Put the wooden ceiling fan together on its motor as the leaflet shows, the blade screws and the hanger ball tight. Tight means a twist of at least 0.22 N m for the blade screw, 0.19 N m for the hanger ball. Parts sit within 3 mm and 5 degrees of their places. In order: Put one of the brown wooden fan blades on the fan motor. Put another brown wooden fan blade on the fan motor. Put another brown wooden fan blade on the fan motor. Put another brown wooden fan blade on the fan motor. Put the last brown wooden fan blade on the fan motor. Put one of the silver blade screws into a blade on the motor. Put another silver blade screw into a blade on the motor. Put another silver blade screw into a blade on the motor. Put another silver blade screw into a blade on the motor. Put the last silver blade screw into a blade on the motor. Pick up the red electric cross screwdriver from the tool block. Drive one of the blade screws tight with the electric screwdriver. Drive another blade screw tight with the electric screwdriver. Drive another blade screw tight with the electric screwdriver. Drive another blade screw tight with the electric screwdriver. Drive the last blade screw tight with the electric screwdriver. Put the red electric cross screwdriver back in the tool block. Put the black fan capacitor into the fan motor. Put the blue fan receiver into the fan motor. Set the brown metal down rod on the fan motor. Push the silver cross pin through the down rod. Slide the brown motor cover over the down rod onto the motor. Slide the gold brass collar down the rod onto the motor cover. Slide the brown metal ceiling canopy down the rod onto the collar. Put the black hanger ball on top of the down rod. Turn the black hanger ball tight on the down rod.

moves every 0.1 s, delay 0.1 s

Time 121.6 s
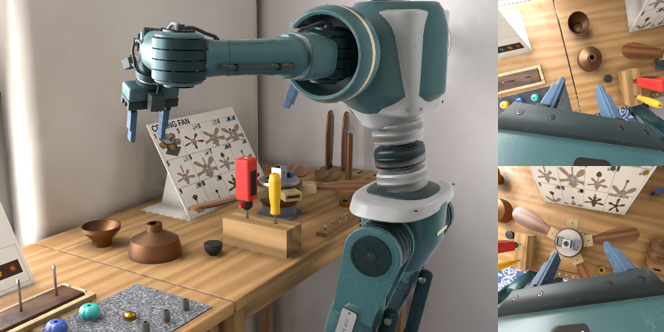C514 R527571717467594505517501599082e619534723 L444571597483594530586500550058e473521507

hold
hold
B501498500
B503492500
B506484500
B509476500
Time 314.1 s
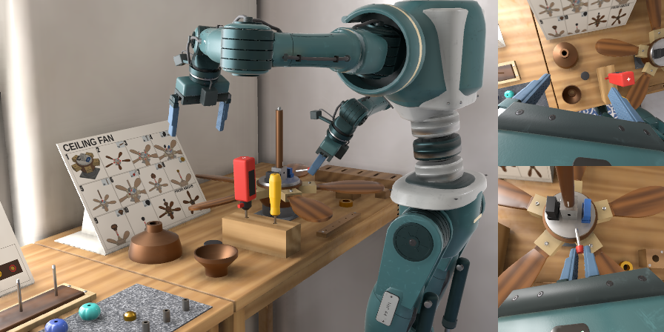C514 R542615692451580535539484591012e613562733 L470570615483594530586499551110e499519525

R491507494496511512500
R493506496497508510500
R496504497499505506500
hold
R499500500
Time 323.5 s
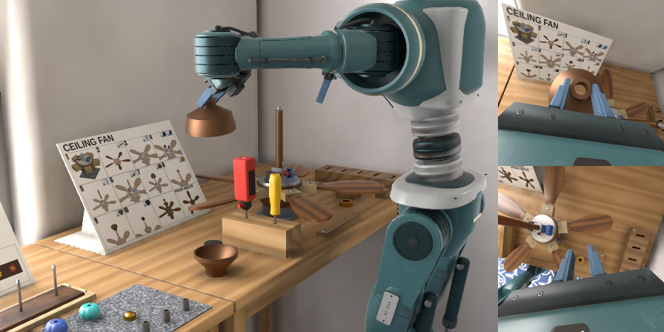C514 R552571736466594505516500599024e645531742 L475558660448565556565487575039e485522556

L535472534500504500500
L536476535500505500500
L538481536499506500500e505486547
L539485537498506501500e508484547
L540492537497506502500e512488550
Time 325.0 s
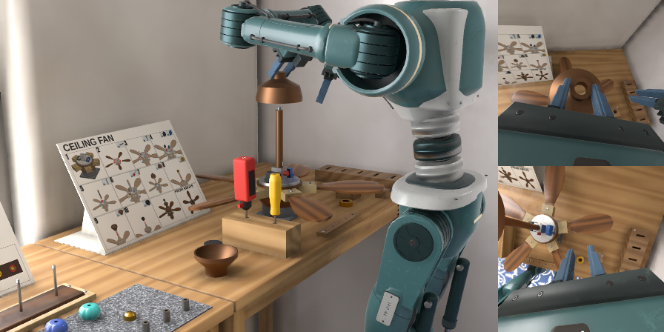C514 R552571736466594505516500599024e645531742 L520547702458568560582499558039e495511611

L500528500e498512500
L500537500e499517502
L500536499e498518500
Re501497500 L500531499e499516500
L500523499
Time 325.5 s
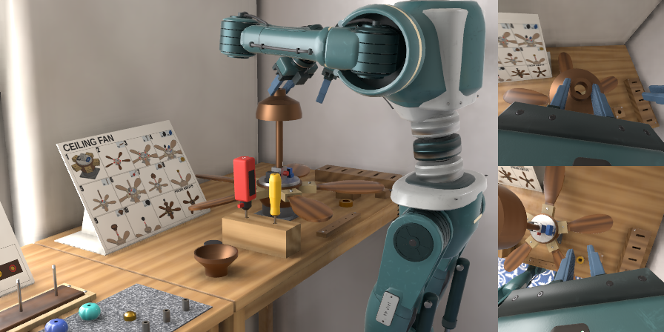C514 R552571736466594505516500599024e645532742 L520561702459568560582499558039e495518612

L500514500
L501510499
L500508500
L500509500
L500506500
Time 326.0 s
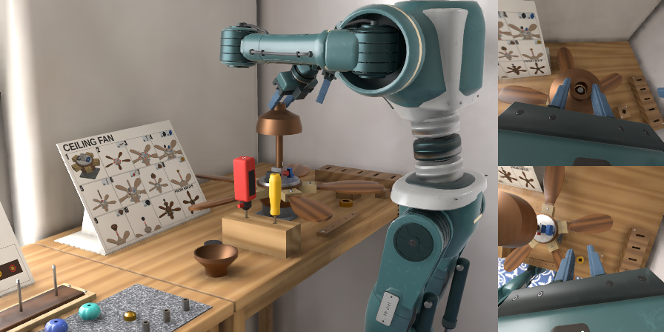C514 R552571736466594505516500599024e645531742 L521570702459568560582499558039e495523612

hold
hold
L500514500
L500530500e501514501
L500541500
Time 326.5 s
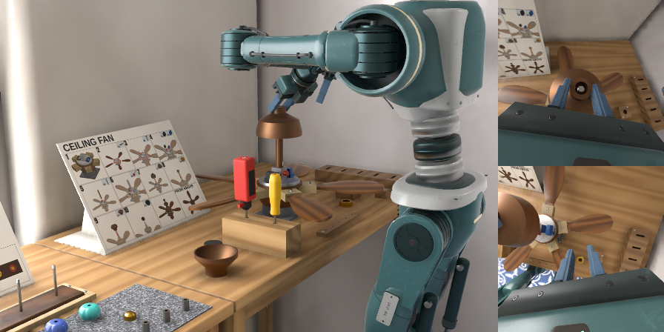C514 R552571736466594505516500599024e645531742 L521573702459568560582499558039e495525612

L500543500
L501544499
L500541499e505523501
L500536499e505518501
L500530500e505516501
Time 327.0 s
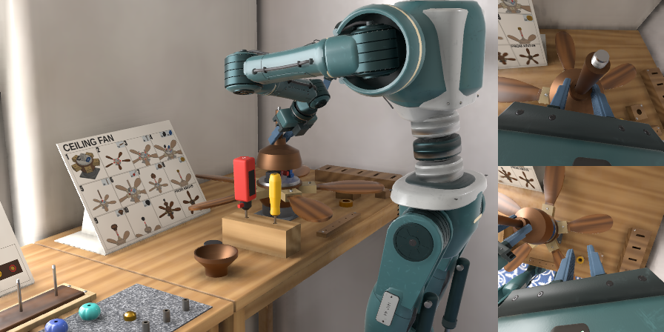C514 R552571736466594505516500599024e645531742 L521596702459568560582499558039e497538613

L501522500e504512501
L501514500
L500506500
hold
hold
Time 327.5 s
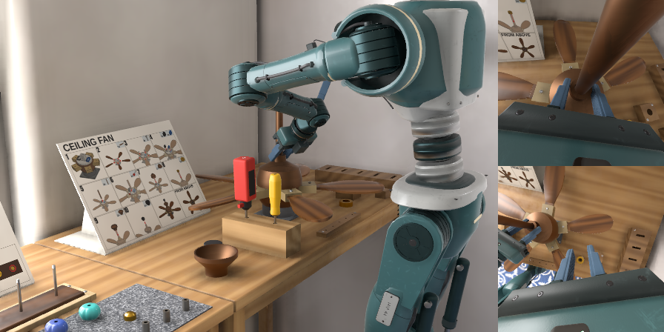C514 R552571736466594505516500599024e645531742 L521606702459568560582498558039e499543614

R501501500498494499540 L500502499500500500515
R502501499496488497540
R503502500495482496540
R505504500493478497500
R507510502492475498500
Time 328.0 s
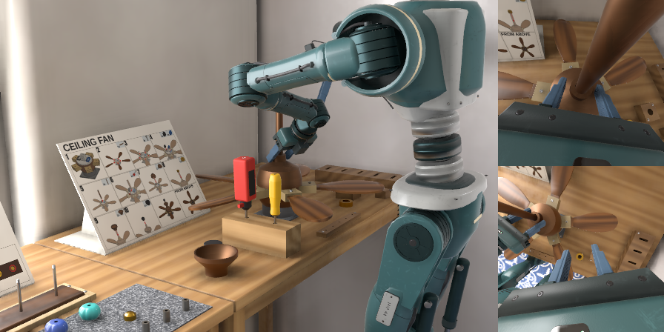C514 R553571736469595495500505600044e644531742 L521607702459568560582498558054e499544613

R509515505491474499500 L501498499
R510520507490473502500 L507489490
R512526507489473505500 L512479480
R514534504489474507500 L512473470499501500500e487483487
R514540501489476509500 L505473463498501499500
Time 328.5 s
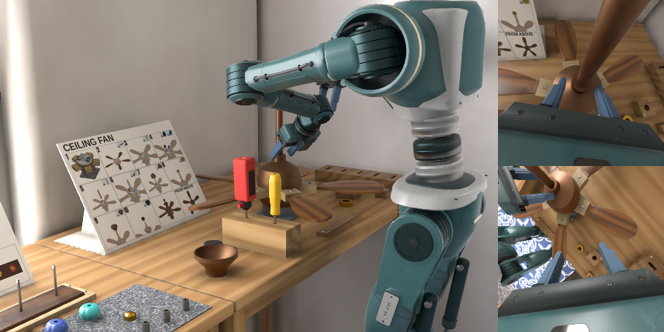C514 R557580739477591465453521586066e644534742 L524602698459568560582498558054e497542612

R513545497491478512500 L492480458496502497500
R513548492492481513500 L479487456495502496500e477480456
R513548487494484513500 L471489456494502496500
R512548483495486513500 L469488457494502496500
R511547478497489512500 L468487459494501496500e487476444
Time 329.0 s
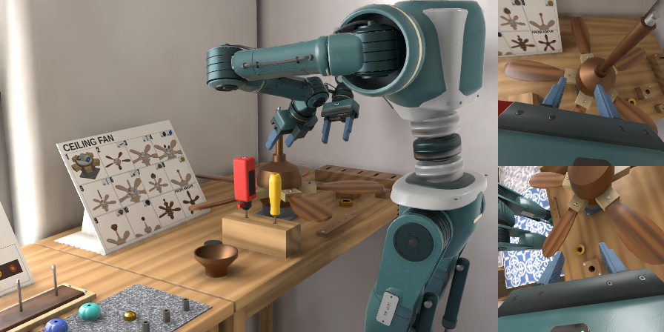C514 R565604736477578442421520558066e644542740 L518592676464574557584498555054e487532593

R509546476498491512500 L467486460494500496500
R508543475499493511500 L467484460493500497500
R507539475499495510500 L467484461493500497500
R506530480499496508500e501511495 L467484462493500496500e507480449
R504523485500497506500 L466484462493500496500e510482449
